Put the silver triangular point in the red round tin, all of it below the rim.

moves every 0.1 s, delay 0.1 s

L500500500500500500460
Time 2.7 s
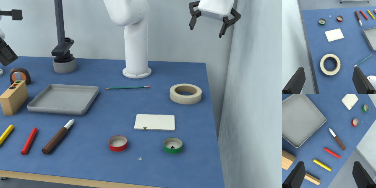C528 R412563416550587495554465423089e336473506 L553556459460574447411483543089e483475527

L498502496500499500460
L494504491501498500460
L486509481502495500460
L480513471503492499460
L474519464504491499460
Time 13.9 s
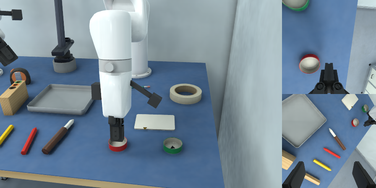C528 R412563416550587495554465423089e336473506 L485599382498595470485470406000e485480483

L498507517491500501500
L501504507495500500500
hold
L500500500
hold
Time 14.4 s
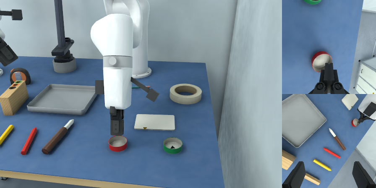C528 R412563416550587495554465423089e336473506 L484601389497591459485459410000e487479484

L499500500501500500500
L500502500504500500500
L500505500507500500500
L500508501511500500500
L500509501514500500500
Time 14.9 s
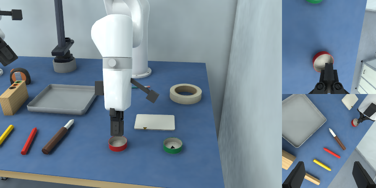C528 R412563416550587495554465423089e336473506 L484602389496594465485465407000e485480483

L501512501512500500500
L501513500507500500500
L499513500504500500500
L500510498
L500506499
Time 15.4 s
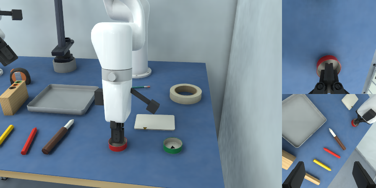C528 R412563416550587495554465423089e336473506 L484608389497598480485479403000e483483478

hold
hold
hold
L500500500500500500510
L500500500500500500503
L500499500
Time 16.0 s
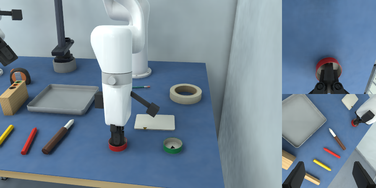C528 R412563416550587495554465423089e336473506 L484609389497598480485479403000e482483477

L500496500
L500491501
L500485501
L500482502
L500483501
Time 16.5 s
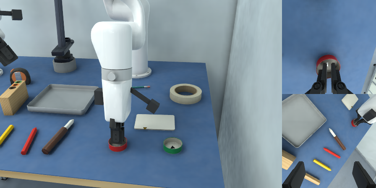C528 R412563416550587495554465423089e336473506 L484605389497598480485479403008e484481481

L501489502
L501494501
hold
hold
hold
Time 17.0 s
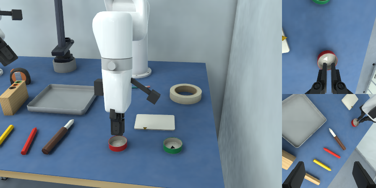C528 R412563416550587495554465423089e336473506 L484601390497598480485479403008e484480484

L499495500498501500540
L499489500495500500540
L500479503491500501540
L501473510488500501540
L504468516485500501540
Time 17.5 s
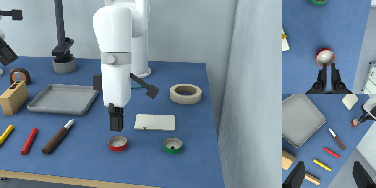C528 R412563416550587495554465423089e336473506 L484595391496596471485471406008e488476492

L502469522484500501540
L503472524484500501540
L500475523486500502537
L500482518490500502500
L499488512493500501500
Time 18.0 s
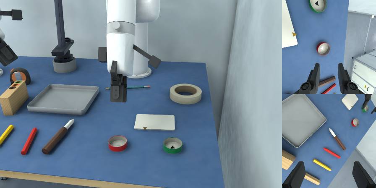C528 R412563416550587495554465423089e335473506 L485580401494584447486446417046e499473514

L500495506
hold
hold
hold
hold
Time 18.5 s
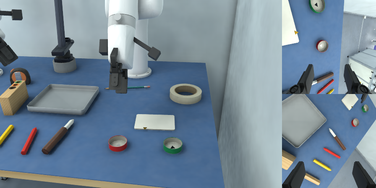C528 R412563416550587495554465423089e336473506 L485578403494582443486443419061e499473516

L500500500
hold
hold
hold
hold
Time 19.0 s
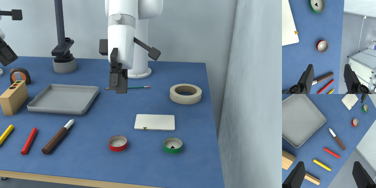C528 R412563416550587495554465423089e336473506 L485578403494582443486443419061e499473516

hold
hold
hold
hold
hold
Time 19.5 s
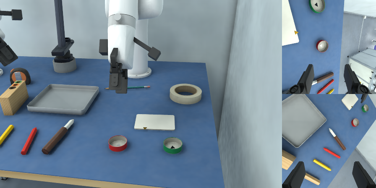C528 R412563416550587495554465423089e336473506 L485578403494582443486443419061e499473516

done
